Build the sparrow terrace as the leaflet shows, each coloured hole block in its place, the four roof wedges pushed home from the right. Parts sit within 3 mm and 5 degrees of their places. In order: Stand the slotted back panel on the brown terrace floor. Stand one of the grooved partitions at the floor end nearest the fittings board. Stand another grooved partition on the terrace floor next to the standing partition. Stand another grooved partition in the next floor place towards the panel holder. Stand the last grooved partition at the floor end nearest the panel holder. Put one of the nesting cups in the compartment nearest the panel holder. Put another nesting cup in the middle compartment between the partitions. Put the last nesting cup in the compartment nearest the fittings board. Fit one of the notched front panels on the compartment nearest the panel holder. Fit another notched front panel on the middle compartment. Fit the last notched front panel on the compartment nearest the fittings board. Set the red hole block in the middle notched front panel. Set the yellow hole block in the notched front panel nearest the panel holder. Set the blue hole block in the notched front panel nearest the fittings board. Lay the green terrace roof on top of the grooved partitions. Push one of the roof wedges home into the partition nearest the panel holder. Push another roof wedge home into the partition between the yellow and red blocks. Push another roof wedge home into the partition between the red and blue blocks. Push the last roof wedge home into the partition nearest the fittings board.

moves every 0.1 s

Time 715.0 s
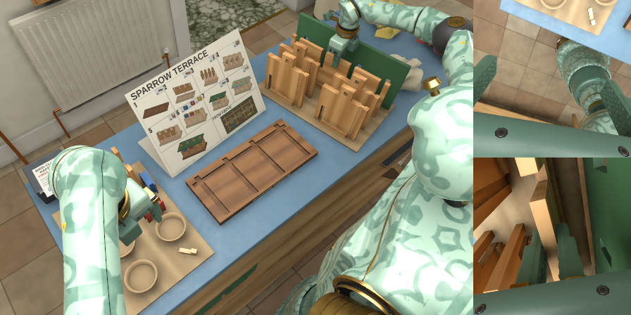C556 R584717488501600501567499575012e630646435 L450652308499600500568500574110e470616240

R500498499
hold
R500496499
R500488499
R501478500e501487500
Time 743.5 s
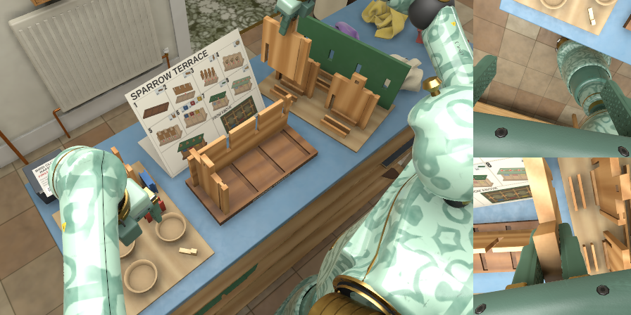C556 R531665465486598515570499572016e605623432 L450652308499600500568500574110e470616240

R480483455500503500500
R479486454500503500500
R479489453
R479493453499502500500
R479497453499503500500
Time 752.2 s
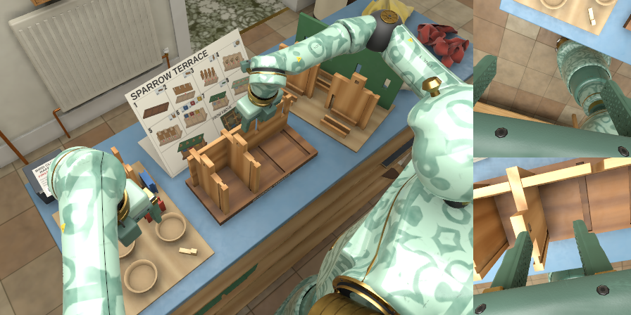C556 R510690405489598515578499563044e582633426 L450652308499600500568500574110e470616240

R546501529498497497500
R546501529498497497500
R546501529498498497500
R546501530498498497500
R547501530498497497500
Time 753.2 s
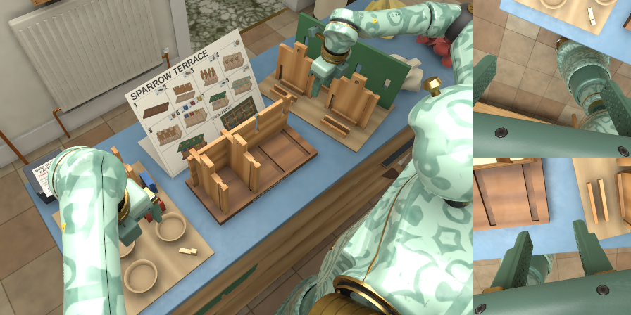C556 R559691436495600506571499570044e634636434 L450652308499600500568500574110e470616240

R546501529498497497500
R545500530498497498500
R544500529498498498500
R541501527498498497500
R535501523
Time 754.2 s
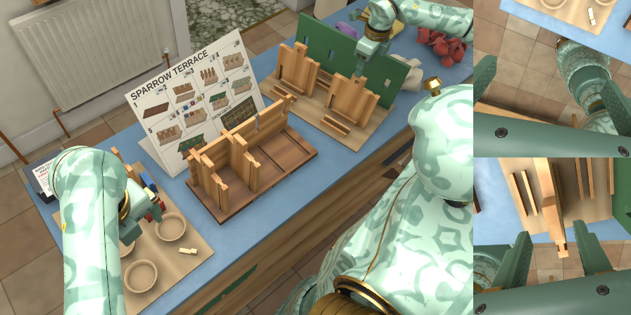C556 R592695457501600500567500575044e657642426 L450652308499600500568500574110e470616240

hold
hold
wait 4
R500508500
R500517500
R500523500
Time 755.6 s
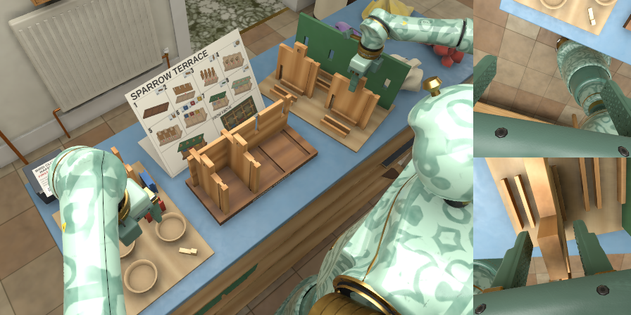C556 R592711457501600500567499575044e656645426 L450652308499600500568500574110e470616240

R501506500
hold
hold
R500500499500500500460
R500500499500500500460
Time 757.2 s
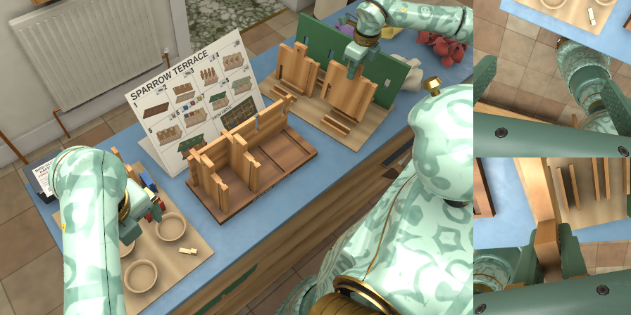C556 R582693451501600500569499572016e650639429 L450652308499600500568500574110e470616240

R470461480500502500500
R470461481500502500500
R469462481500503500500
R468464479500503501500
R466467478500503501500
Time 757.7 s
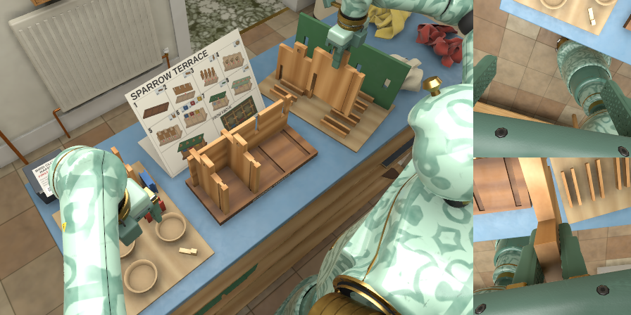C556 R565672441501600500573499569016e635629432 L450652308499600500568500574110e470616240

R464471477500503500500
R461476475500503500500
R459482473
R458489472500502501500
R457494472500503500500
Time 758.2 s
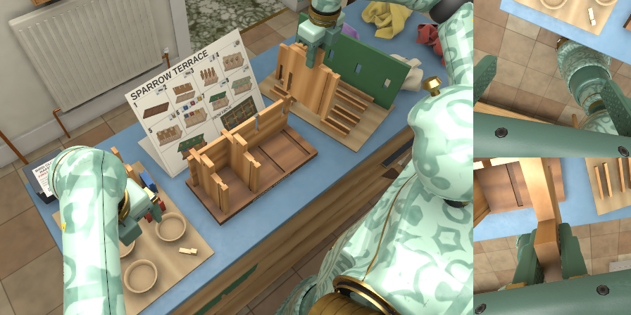C556 R543661428501600500576499565016e614620432 L450652308499600500568500574110e470616240

R456497473500503500500
R458501474501503501500
R463505476501502501500
R474512483500501501500
R484519490
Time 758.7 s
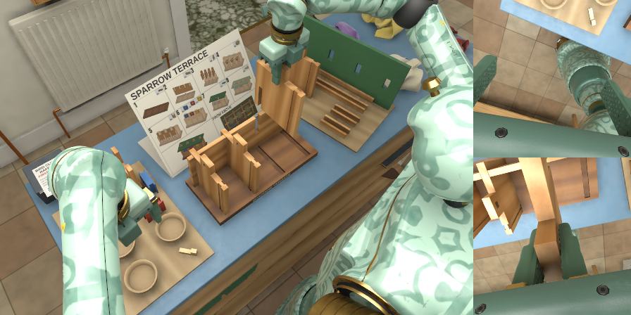C556 R523663415501600501579499561016e592620427 L450652308499600500568500574110e470616240

R493520496500501500500
R499515499
R501508500
hold
hold
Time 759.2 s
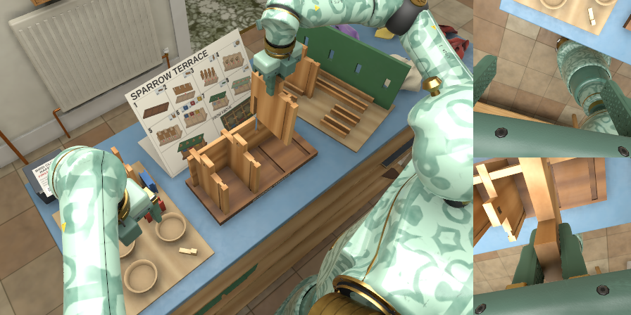C556 R521670414501600501579499561016e590624428 L450652308499600500568500574110e470616240

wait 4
R501499500
hold
hold
hold
R500500500
R500502500
R501504500
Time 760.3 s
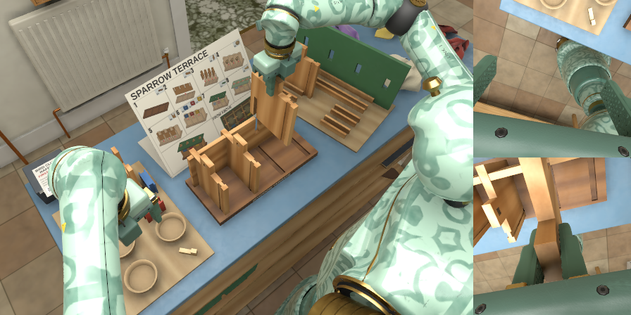C556 R521671414501600501579499561016e590624428 L450652308499600500568500574110e470616240

R501504500
R501503500
R501502500
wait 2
R500499499
hold
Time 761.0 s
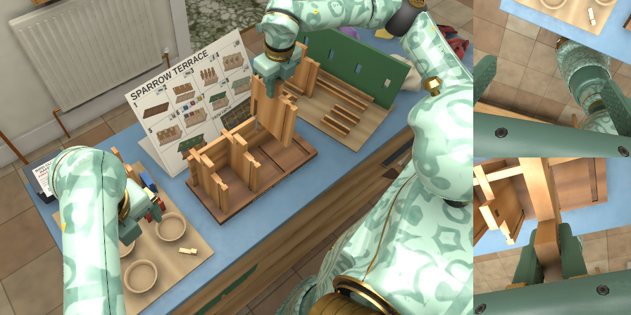C556 R521673414501600501579499561016e591626428 L450652308499600500568500574110e470616240

hold
hold
R501507500
R501517500
R500524500
R500526500
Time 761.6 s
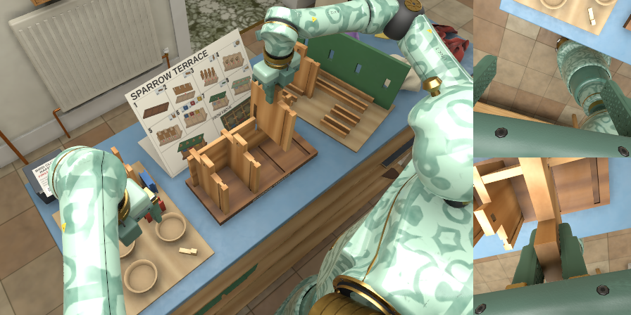C556 R521679414501600501579499561016e591629429 L450652308499600500568500574110e470616240

R501525499
R501521499
R501515500
R500510500
R500506499
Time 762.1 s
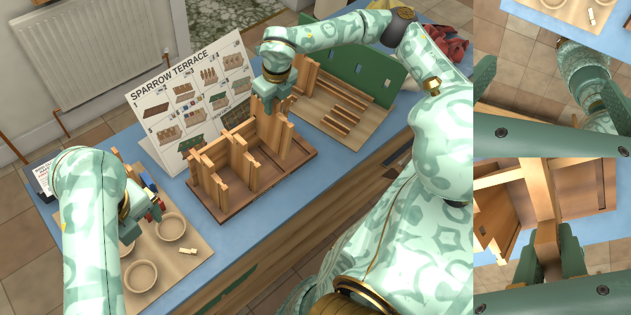C556 R521690414501600501579499561016e591636430 L450652308499600500568500574110e470616240

R501504499
R501503500
R501503500
hold
hold
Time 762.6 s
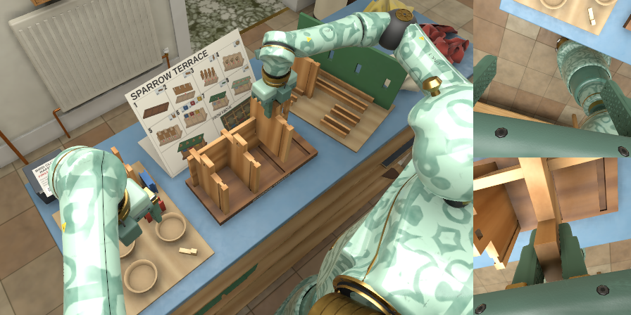C556 R521692414501600501579499561016e591637431 L450652308499600500568500574110e470616240

R500499500
hold
hold
R501509499
R501519499
R500525500
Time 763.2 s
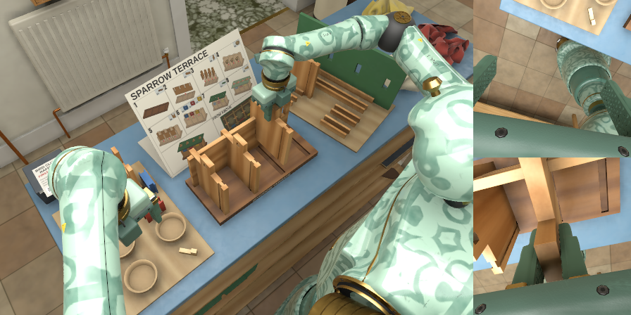C556 R521697414501600501579499561016e591639431 L450652308499600500568500574110e470616240

R500526500
R500522500
R501517499500500501500
R501510499
R501506500
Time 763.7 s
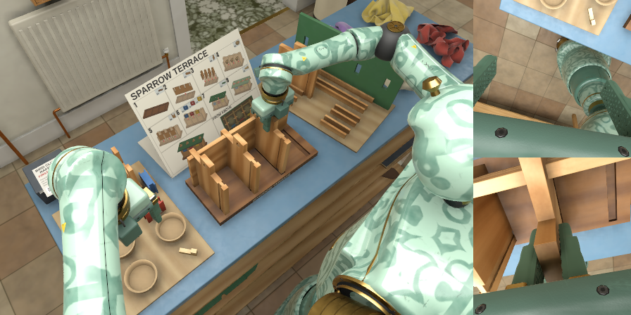C556 R521708414500600501579499561016e591646431 L450652308499600500568500574110e470616240

R500504500
R500504499
R500504499
R500504500
R500502500499500500500
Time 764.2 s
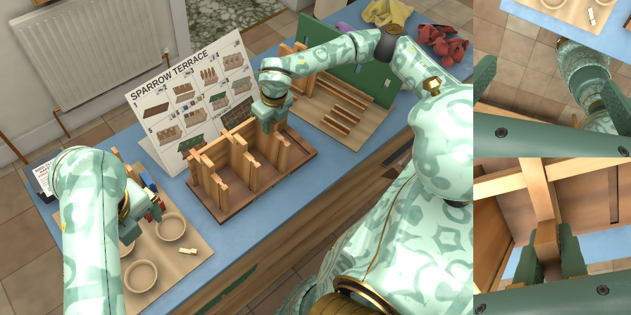C556 R521711414501600501579499561016e590647431 L450652308499600500568500574110e470616240

hold
hold
R501500499500500501528
hold
hold
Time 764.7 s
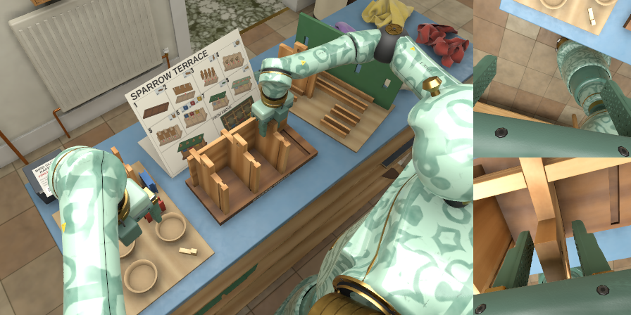C556 R521711414500600501579499561044e591648431 L450652308499600500568500574110e470616240

hold
hold
hold
hold
hold
hold
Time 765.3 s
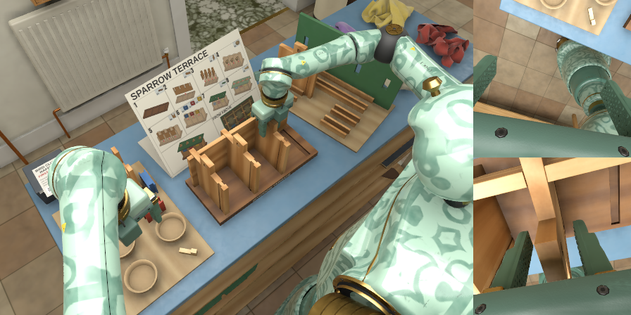C556 R521711414500600501579500561044e591648431 L450652308499600500568500574110e470616240

R500490500
R500479500
R501467500
R502461504
R507464518502499502500
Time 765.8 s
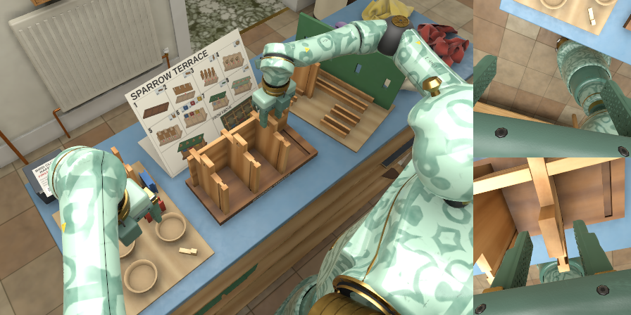C556 R521698415500600501579500561044e592641431 L450652308499600500568500574110e470616240

R512472533504498503500
R515485544505497504500
R516495549505497505500 L501499500
R516500551506497506500
R517500551506497505500
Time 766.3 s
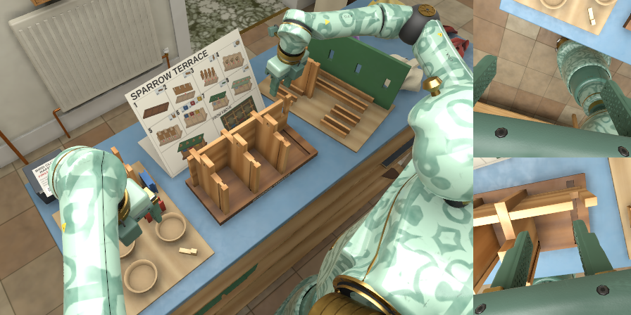C556 R529691438491599509576501565044e606637435 L450652308499600500568500574110e470616240

R517500551506497505500
R516500551506497505500
R516500550506497505500
R517499550506497506500
R517499550506497506500
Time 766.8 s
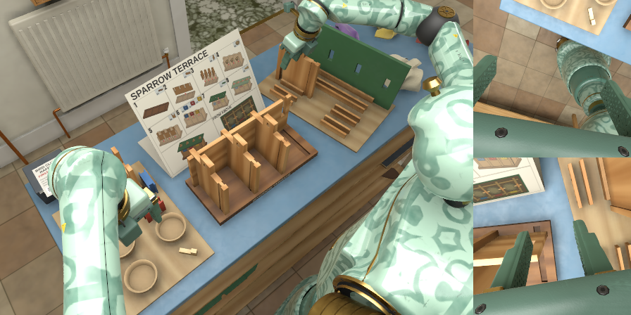C556 R539691465481596519572500570044e618639436 L450652308499600500568500574110e470616240

R516499550506497505500
R515499548506497505500
R514499546506497505500
R512500539505498505500
R510501531504498504500
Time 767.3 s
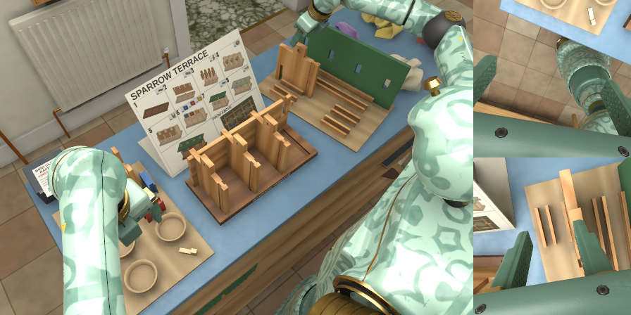C556 R547691490472592526568500574044e623642436 L450652308499600500568500574110e470616240

R507505520503499502500
R503509509502500501500
R500506503
hold
hold
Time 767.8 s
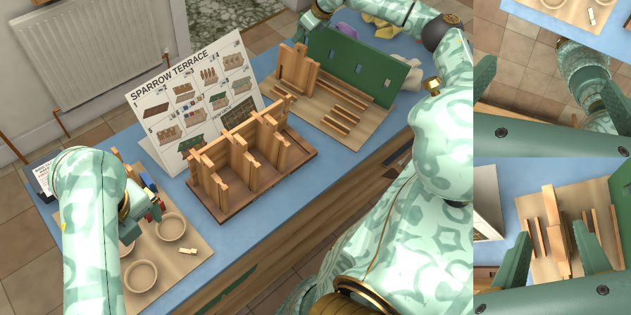C556 R549694496470591529567499574044e623644436 L450652308499600500568500574110e470616240

hold
hold
R501508499
R501517499
R501523500
R501526500
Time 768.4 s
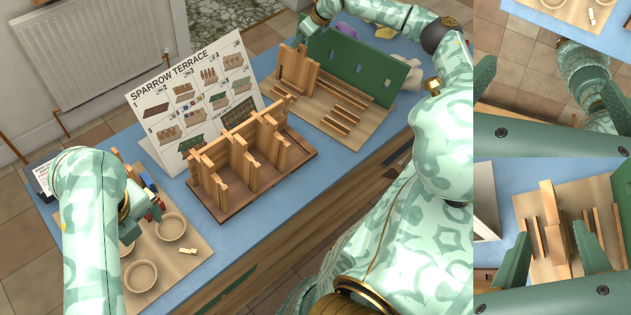C556 R549700496470591529567499574044e623647436 L450652308499600500568500574110e470616240

R501526499
R501523499
R501517499
R500511499
R500505499
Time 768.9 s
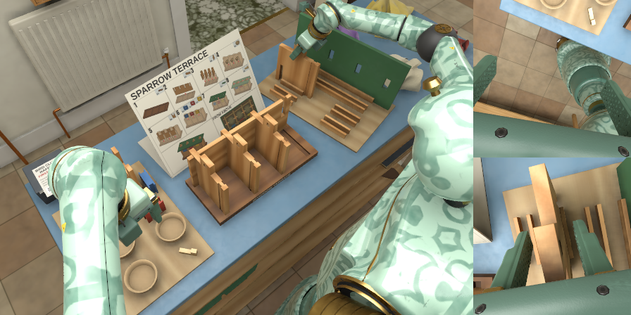C556 R550711495470591529567499574044e623652436 L450652308499600500568500574110e470616240

hold
hold
R500500500500500500460
R500500500500500500460
R500500500500500500468
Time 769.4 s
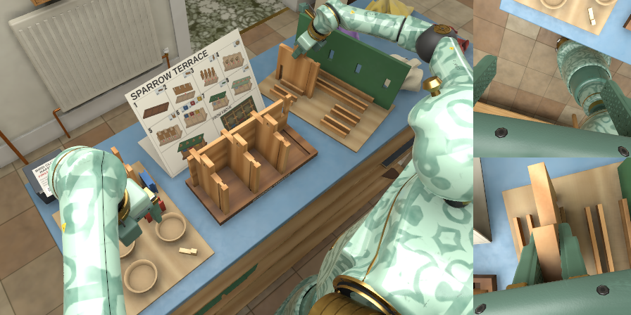C556 R550712495470591529567499574015e623652436 L450652308499600500568500574110e470616240

hold
hold
hold
R500490499
R501480498
R502471490
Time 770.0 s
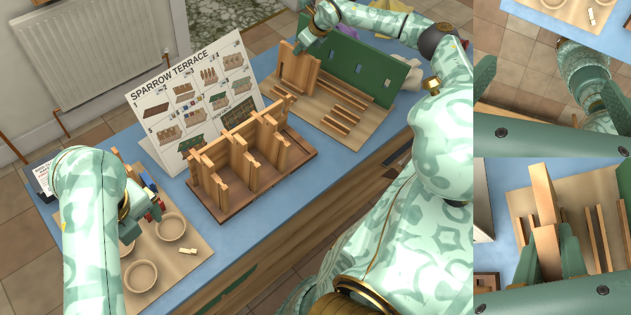C556 R550707495470591529567498574016e623650436 L450652308499600500568500574110e470616240

R504466480500502500500
R504464470500503501500
R505465464500503501500
R506465461499503500500
R506465461499503500500
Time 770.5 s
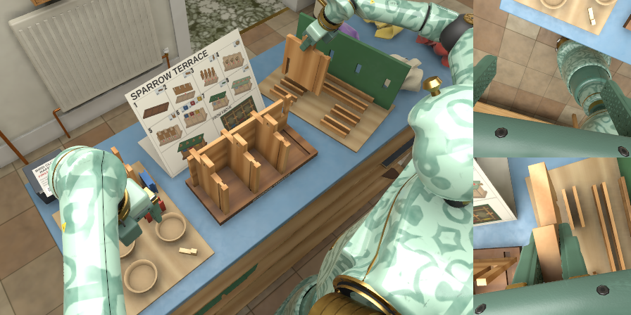C556 R552688478471591530571499571016e634643434 L450652308499600500568500574110e470616240

R505465461499503500500
R505465461500503500500
R505466461500504500500
R503468460499504500500e504484497
R497472458499503500500
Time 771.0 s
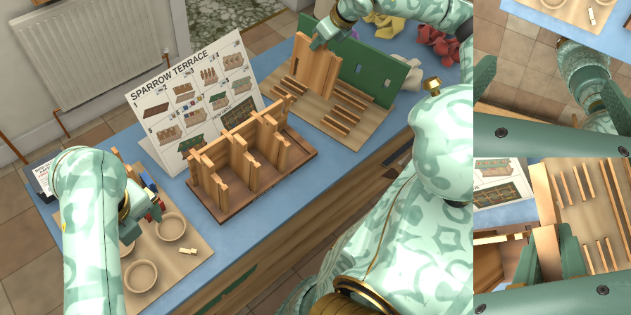C556 R553671457473591532575499566016e638636433 L450652308499600500568500574110e470616240

R490478456500503500500
R483487457500503500500
R479494461500503500500
R480498467500503500500
R484500473
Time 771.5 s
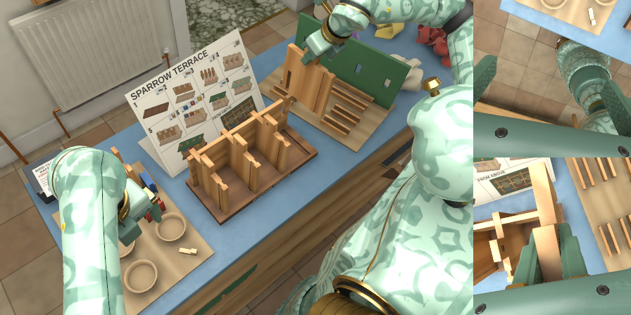C556 R543666437474591534579499562016e628630434 L450652308499600500568500574110e470616240

R490505483499501500500
R495509491
hold
R500501499
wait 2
R500501500
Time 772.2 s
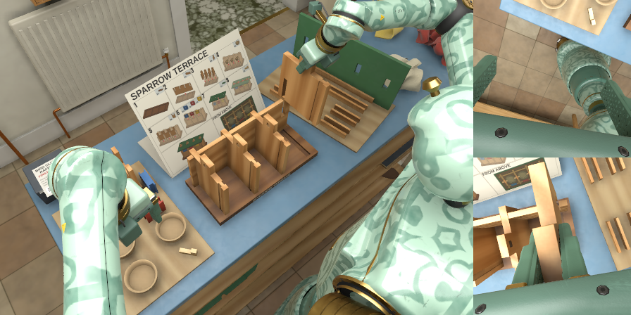C556 R541669433475591533579500561016e623631434 L450652308499600500568500574110e470616240

R500504500
R500504500
R501503500
R501503500
R501503499
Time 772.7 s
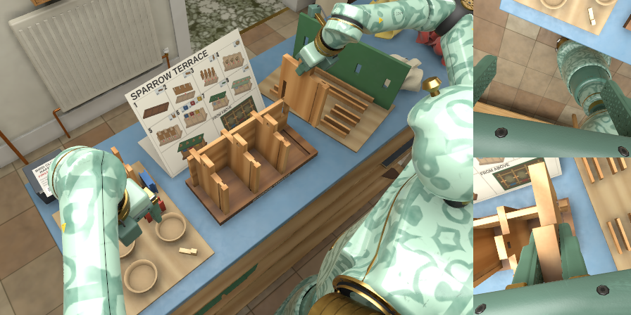C556 R541671434475591533579500561016e623632435 L450652308499600500568500574110e470616240

R500502499
hold
hold
hold
R501507500
